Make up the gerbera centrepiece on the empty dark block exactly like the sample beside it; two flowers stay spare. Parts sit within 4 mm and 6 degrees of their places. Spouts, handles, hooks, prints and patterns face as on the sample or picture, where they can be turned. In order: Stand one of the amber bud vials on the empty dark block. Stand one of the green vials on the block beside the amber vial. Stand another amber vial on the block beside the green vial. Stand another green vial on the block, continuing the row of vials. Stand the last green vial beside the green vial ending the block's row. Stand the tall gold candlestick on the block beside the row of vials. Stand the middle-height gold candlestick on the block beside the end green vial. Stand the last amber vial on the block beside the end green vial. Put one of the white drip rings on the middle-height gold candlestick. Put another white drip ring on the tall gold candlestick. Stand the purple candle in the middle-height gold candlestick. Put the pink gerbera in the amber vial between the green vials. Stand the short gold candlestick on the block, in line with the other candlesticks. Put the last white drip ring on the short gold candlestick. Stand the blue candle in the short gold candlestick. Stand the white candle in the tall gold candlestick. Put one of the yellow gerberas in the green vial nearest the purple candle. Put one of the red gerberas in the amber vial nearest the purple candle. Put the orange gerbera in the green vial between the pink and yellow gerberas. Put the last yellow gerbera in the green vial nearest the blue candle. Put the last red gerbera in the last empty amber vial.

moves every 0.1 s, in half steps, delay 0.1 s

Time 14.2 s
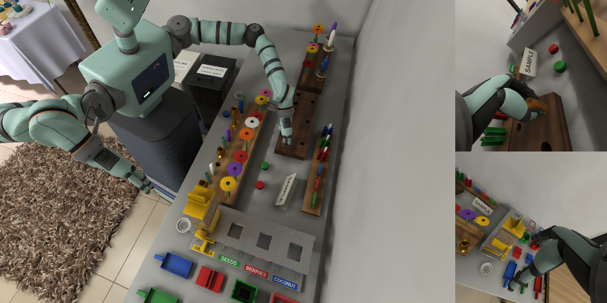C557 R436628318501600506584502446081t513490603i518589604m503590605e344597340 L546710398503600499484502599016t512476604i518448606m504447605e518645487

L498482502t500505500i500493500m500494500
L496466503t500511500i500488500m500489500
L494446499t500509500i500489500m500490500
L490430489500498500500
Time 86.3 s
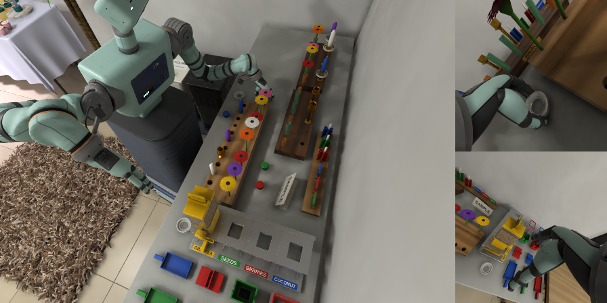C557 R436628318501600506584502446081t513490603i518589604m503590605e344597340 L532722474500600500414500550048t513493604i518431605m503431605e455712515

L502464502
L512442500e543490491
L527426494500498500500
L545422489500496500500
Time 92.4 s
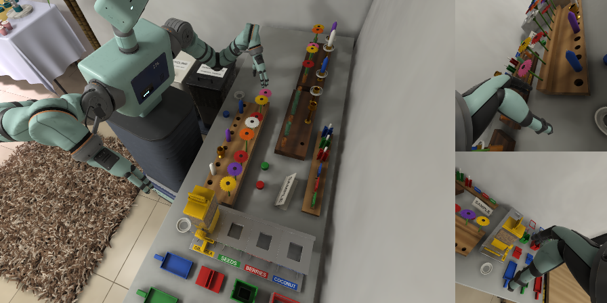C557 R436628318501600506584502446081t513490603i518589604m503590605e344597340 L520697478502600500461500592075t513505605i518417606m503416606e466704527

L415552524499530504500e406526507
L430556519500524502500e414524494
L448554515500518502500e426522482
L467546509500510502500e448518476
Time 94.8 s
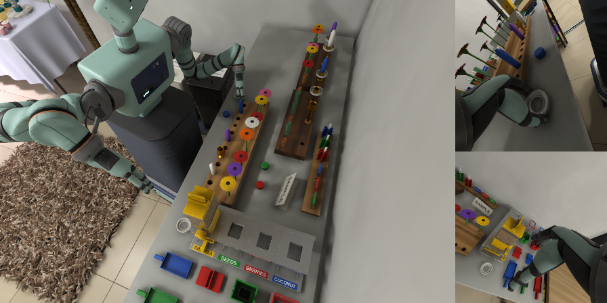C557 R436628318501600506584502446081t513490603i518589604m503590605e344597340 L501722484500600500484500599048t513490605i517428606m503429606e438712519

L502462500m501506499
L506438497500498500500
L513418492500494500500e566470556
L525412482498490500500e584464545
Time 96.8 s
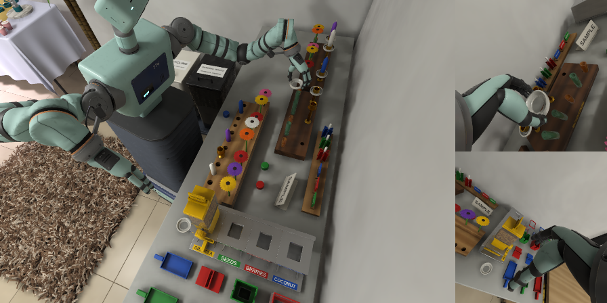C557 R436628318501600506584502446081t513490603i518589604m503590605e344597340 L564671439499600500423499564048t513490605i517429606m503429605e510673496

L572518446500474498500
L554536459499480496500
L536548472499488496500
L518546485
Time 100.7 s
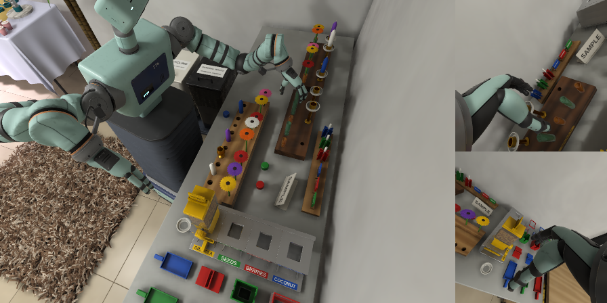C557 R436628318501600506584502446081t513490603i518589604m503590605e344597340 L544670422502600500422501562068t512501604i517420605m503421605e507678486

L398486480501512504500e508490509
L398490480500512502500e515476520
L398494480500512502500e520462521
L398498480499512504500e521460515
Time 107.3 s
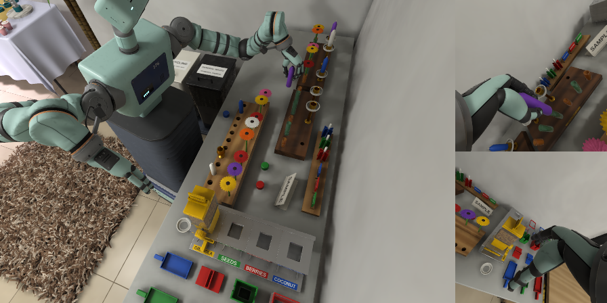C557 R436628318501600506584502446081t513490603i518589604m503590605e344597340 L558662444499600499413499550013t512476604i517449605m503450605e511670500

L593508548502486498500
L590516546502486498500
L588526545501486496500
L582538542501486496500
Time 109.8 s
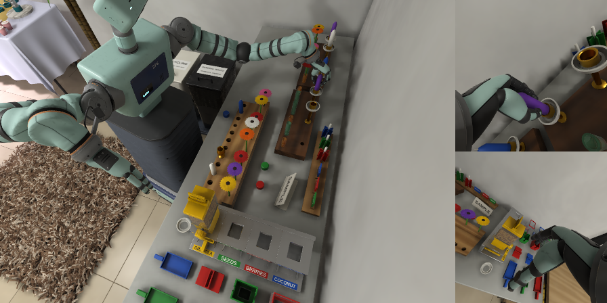C557 R436628318501600506584502446081t513490603i518589604m503590605e344597340 L589689458504600498407504535013t511476604i518450605m504450605e508675502

hold
L498506502
Lt503490498i500508498m500503499
L500506502500500502500t501497499i500503499m500501499
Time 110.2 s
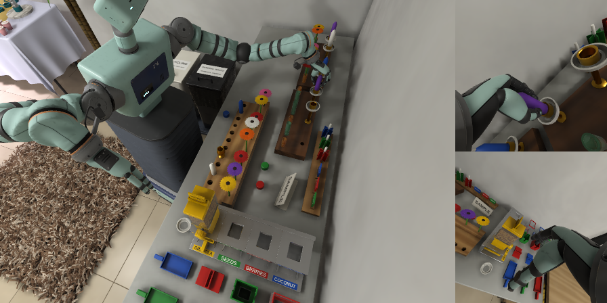C557 R436628318501600506584502446081t513490603i518589604m503590605e344597340 L589689458504600498407504535013t511476604i518449605m504450605e508675502

L500508502501500504500t500501500i500499500m500499500
L500510500503500506500m500498500
L502508500503500506500t500501500i500498500m500498500
L500508500t500502500i500498500m500497500
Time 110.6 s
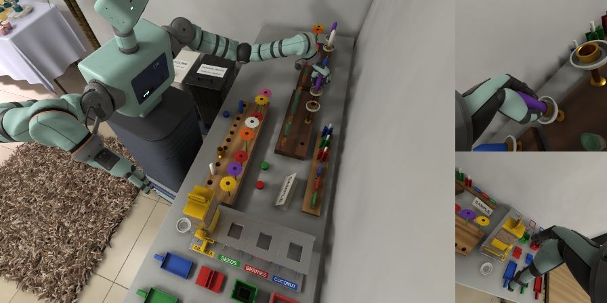C557 R437628318501600506584502446081t513490603i518589604m503590605e344597340 L590691458500600500406500535017t511478604i518448605m503448605e509675501

L498510500t500506500i500492500m500493500
L498512500t501510500i500488500m500488500
L498514500
L498514500t501504501
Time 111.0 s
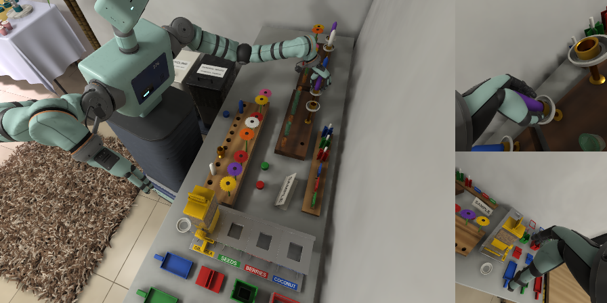C557 R436628318501600506584502446081t513490603i518589604m503590605e344597340 L590694458500600500407500535036t512486604i518437605m503437605e508676501

L498516502t501500501
L498518502
L498524502
L501526504
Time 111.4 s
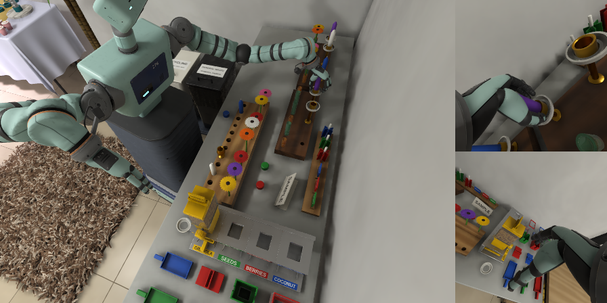C557 R436628318501600506584502446081t513490603i518589604m503590605e344597340 L589696458501600500407501536038t513486605i518435605m503435605e508676501

L501526504
L501528504
L501526504
L501516506
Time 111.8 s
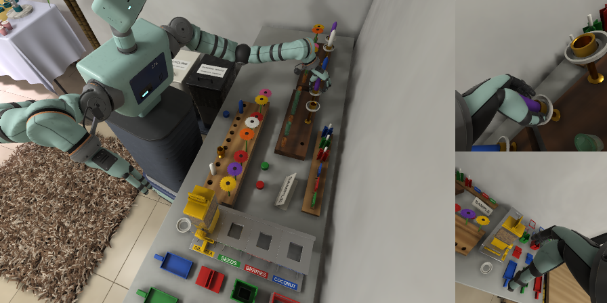C557 R435628318501600506584502446081t513490603i518589604m503590605e344597339 L589696457501600500407501536038t513486605i518435605m503435605e508676500

L501506506t500499499
L501496504
L499486504
L499484504
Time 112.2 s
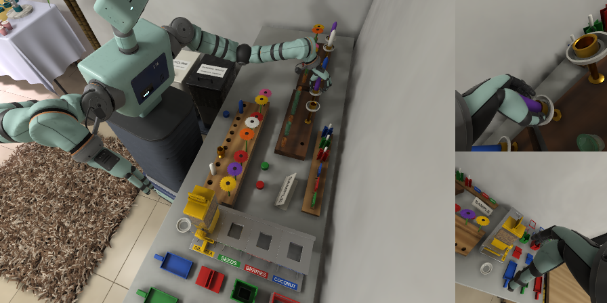C557 R436628318501600506584502446081t513490603i518589604m503590605e344597340 L590695458500600500407500536037t513486604i518435605m503435605e508676501

L498482502
L496480501
L496480501t500501501
L498482502
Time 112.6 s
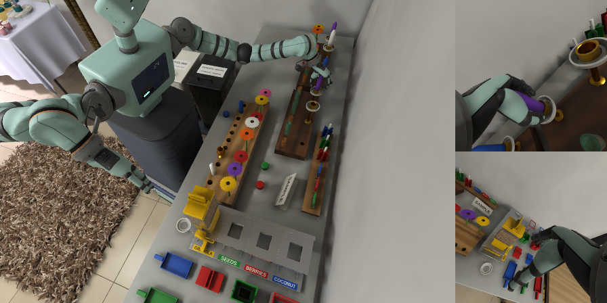C557 R436628318501600506584502446081t513490603i518589604m503590605e344597340 L590691458500600500407500535037t513486604i518435605m503435605e509675501

L498486502
L498492500
hold
hold
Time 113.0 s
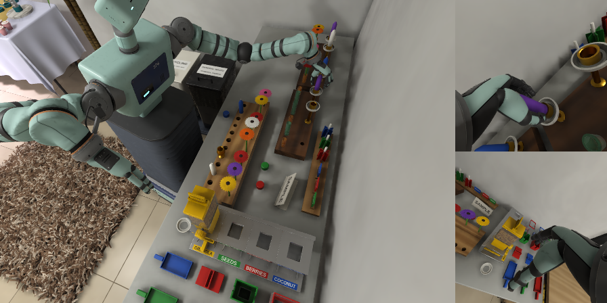C557 R436628318501600506584502446081t513490603i518589604m503590605e344597340 L590690458500600500407500535038t513486605i518435605m503435605e509674500

hold
hold
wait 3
L498496502t500501500i500498500m500498501
L498492502
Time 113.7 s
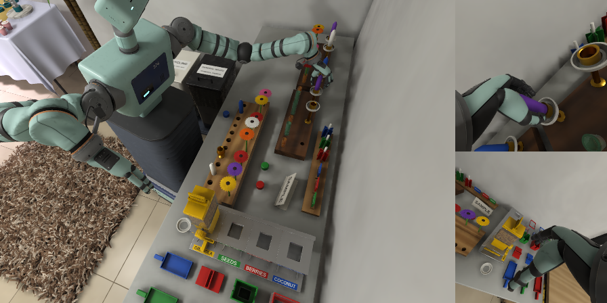C557 R436628318501600506584502446081t513490603i518589604m503590605e344597340 L590690458500600500407500535038t513486605i518435605m503435605e509674500

L498480502m500499500
L498466500
L498446500
L496426503
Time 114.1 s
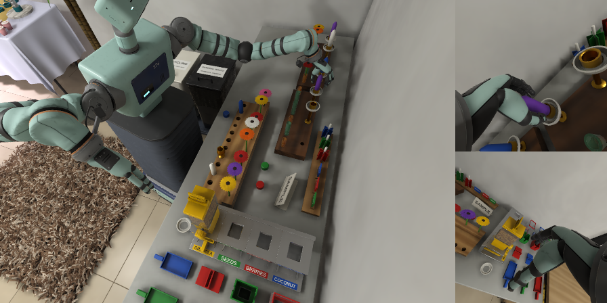C557 R436628318501600506584502446081t513490603i518589604m503590605e344597340 L590685458500600500407500535040t512487605i518433605m503434605e511671500

L492408503498498500500
L482402503494496501500
L460416504486492502500
L440440506478486503500
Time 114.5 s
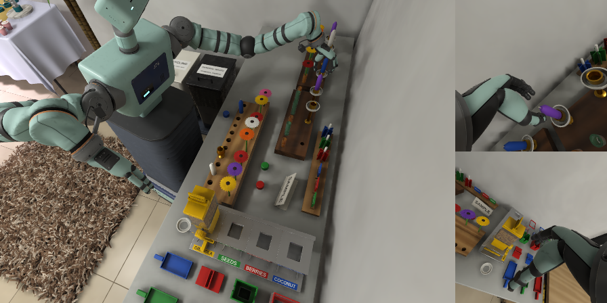C557 R436628318501600506584502446081t513490603i518589604m503590605e344597340 L587666458500600496406501533041t512487605i518433605m503434605e513664499

L426470508472482502500e481542521
L418492509468482503500e470558529
L414508510468482505500e463564534
L414520510468480505500
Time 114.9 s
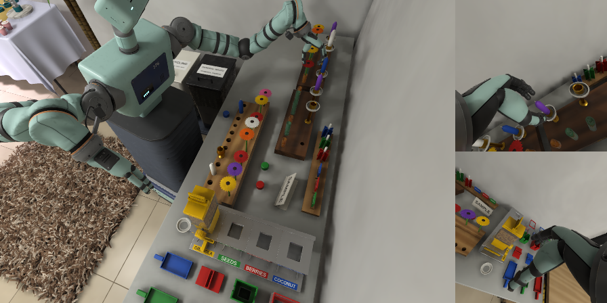C557 R436628318501600506584502446081t513490603i518589604m503590605e344597340 L569661459501596472402506518041t512487605i518433605m503434605e507675506

L414528508468480505500
L414532506467482507500
L414536508467482507500e431572521
L412542508468482505500e419578511
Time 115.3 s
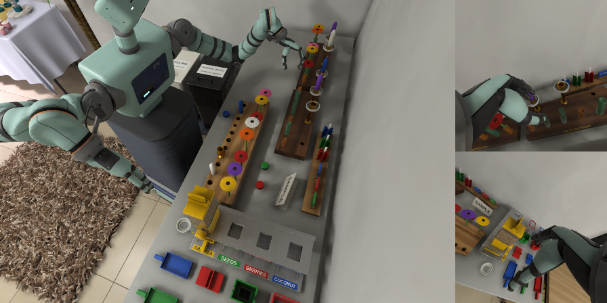C557 R436628318501600506584502446081t513490603i518589604m503590605e344597340 L550667460504587450400506502041t512487605i518433605m503434605e494691513

L412550506468482505500e403582503
L416558505468482505500e385582492
L426570506472484504500e365578479
L438582504478486503500e354566473
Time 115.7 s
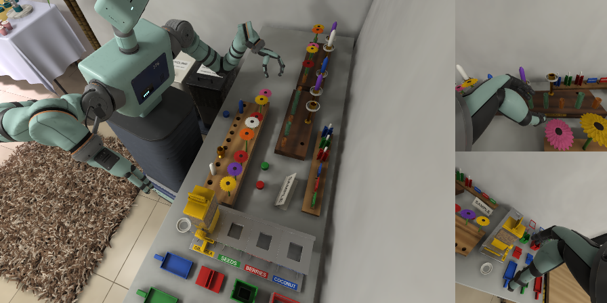C557 R436628318501600506584502446081t513490603i518589604m503590605e344597340 L535678460509575434401503489041t512487605i518433605m503434605e469708512

L464582500486492502500e378544473
L487574494e418520495
L500554486e459504513
L501534484e483500507
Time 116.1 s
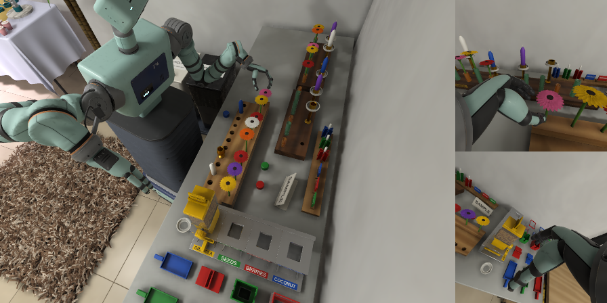C557 R436628318501600506584502446081t513490603i518589604m503590605e344597340 L529696458512569429401500484041t512487605i518433605m503434605e449714510

L501514492e494500499
L500502498e500500498
Le502500500
hold
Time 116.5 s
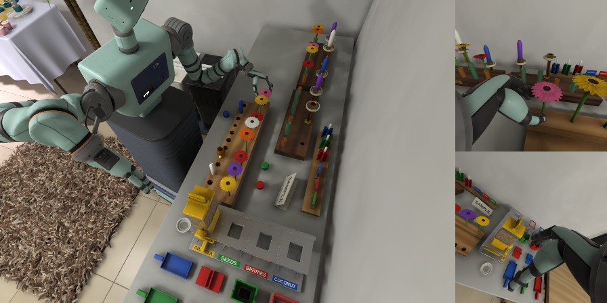C557 R436628318501600506584502446081t513490603i518589604m503590605e344597340 L529698457512569429401500484041t512487605i518433605m503434605e448714510

L500498500t500496500i500503500m500503500
L501504496500498502500t500494500i500505500m500505500e502498502
L504510489e503498508
L504514487t500495500i500505500m500505500e504498510
L504516487t500495500i500505500m500505500e501500508
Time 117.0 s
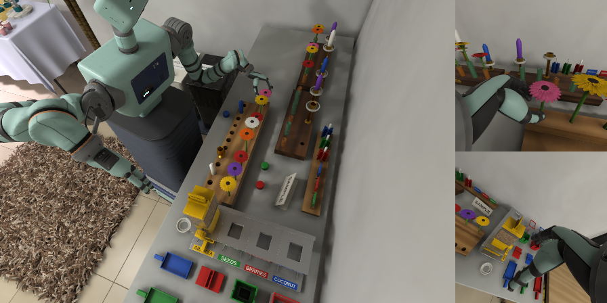C557 R436628318501600506584502446081t513490603i518589604m503590605e344597340 L530700455512570429401499483031t513482605i518438605m503439605e449714511

L504514487t500495500i500505500m500505500
L502510488t500495500i500505500m500505500
L499504492t500495500i500505500m500505500
L498500498t500494500i500505500m500505500
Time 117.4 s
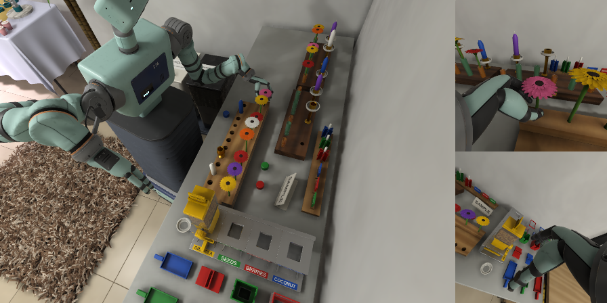C557 R436628318501600506584502446081t513490603i518589604m503590605e344597340 L530703452512570429401499483019t513477605i518444605m503445605e449714510

Lt500494500i500505500m500505500
Lt500494500i500505500m500505500
Lt500494500i500505500m500505500
Lt500494500i500506500m500505500
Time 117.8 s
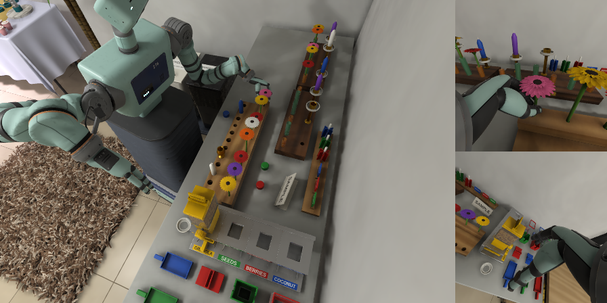C557 R436628318501600506584502446081t513490603i518589604m503590605e344597340 L530703452512570429401499483007t513470605i518450606m503451605e449714510

Lt500494499i500506500m500505500
Lt500499499i500506500m500505500
Lt500494498i499502499m500501499
Lt500492497i499503498
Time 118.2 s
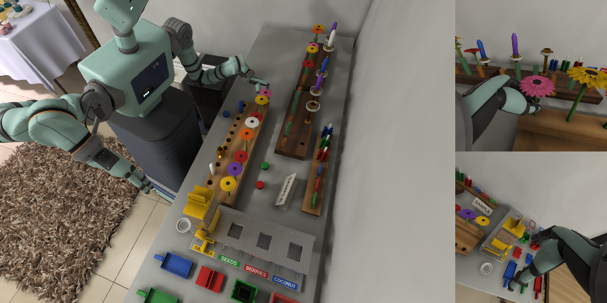C557 R436628318501600506584502446081t513490603i518589604m503590605e344597340 L530703452512570429401499483001t513469605i518455606m503455606e449714510

Li499501498
L500494502
L500482502t501494498i500502499m500502499
L500470502
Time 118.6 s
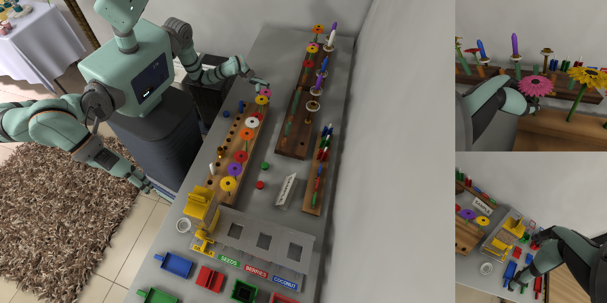C557 R436628318501600506584502446081t513490603i518589604m503590605e344597340 L530702452512570429401499483000t512466605i517454605m503454605e450714510

L500462502
L498456502
L498446502
L502438500
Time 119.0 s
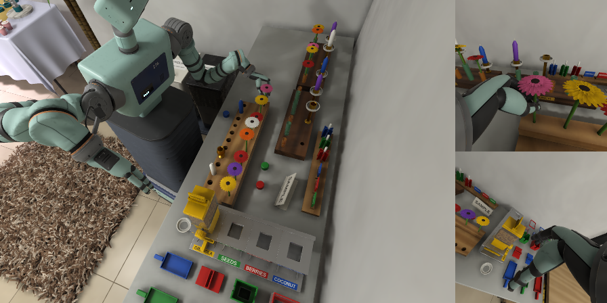C557 R436628318501600506584502446081t513490603i518589604m503590605e344597340 L530694452512570429401499483000t513466604i518454605m503454605e457713509

L514426488
L530420475502500500500
L546424460504500499500
L561434450504500501500
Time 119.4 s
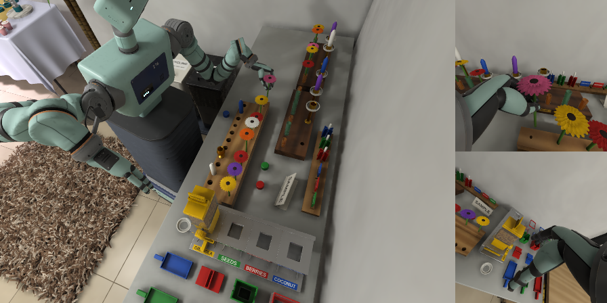C557 R436628318501600506584502446081t513490603i518589604m503590605e344597340 L535679448512571430401500483000t513466604i518454605m503454605e477707502

L568444443504500501500
L567454441506500499500t499495499i500503499
L562480447506500499500
L554508455
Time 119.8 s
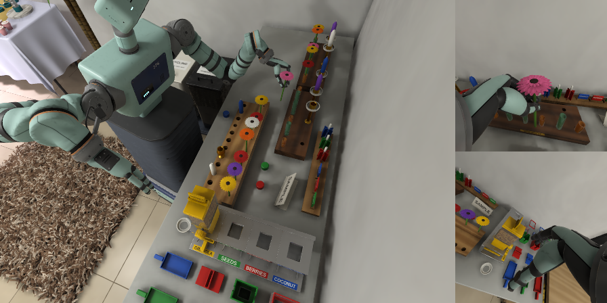C557 R436628318501600506584502446081t513490603i518589604m503590605e344597340 L552668434511574434401499483000t513466605i518454605m503454605e493696491

L537538468
L523558482502500498500
L511556494
L502540500
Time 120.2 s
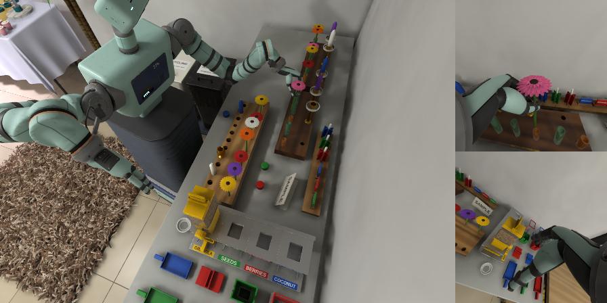C557 R436628318501600506584502446081t513490603i518589604m503590605e344597340 L558679428511575435401500483000t512466605i518454605m503454605e491697491

L498520502
hold
hold
hold
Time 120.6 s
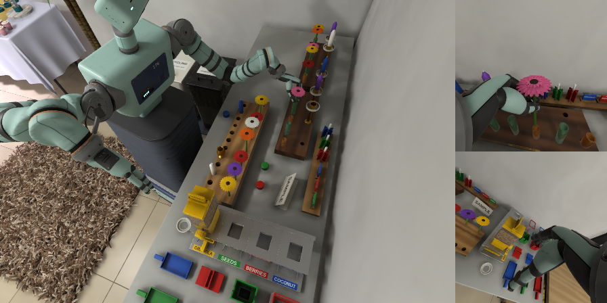C557 R436628318501600506584502446081t513490603i518589604m503590605e344597340 L558681428511575435401500483000t512466605i518454605m503454605e490699492

L496510499502500498500
L493522497501500496500
L494530499
L496536501
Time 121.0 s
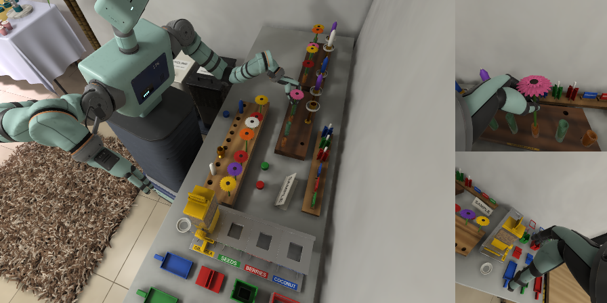C557 R436628318501600506584502446081t513490603i518589604m503590605e344597340 L557686428513575435401502483000t512466605i518454605m503454605e487701494

L498538500
L500538502502500500500
L500536502
L498536502
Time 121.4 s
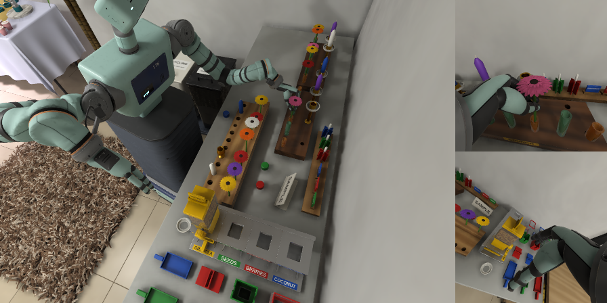C557 R436628318501600506584502446081t513490603i518589604m503590605e344597340 L557695428513576436401502483000t512466605i518454605m503454605e483703496

L498528502
L498518502
L498508502
hold
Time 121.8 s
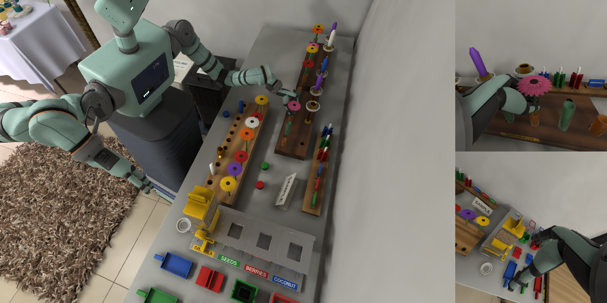C557 R436628318501600506584502446081t513490603i518589604m503590605e344597340 L557700428513576436401502483000t513466605i518454605m503454605e481704497

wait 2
Lt501501500i500499500m500498500
Lt502501500
Li500499500
Lt501501500i500499500m500498500
